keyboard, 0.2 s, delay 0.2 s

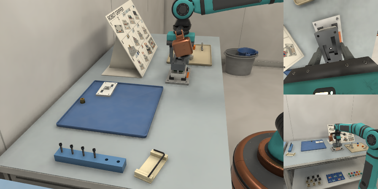R 156 420 1055, 0 100 1, 97 0 -23, 58. Camera 495, -1 48 87, 100 2 0

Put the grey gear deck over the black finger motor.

> f5 x10
